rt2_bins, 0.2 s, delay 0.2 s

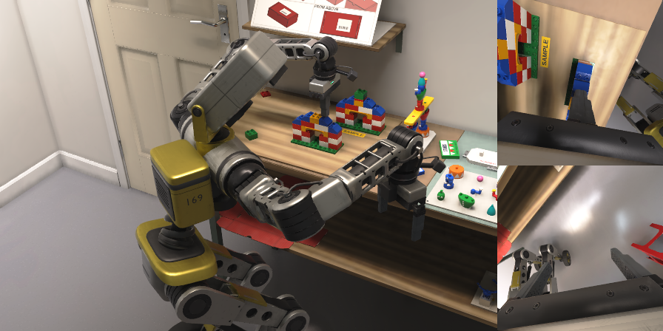R 291 -447 159, 0 0 -100, 0 -100 0, 110. L 454 120 132, 0 0 -100, -87 -49 0, 0. Base. Camera -455 -1324 1074, 34 76 -55, 89 -45 -8

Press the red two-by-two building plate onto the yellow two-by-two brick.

0 128 128 128 128 128 128 0 124 136 129 128 128 126 162 128 128 128
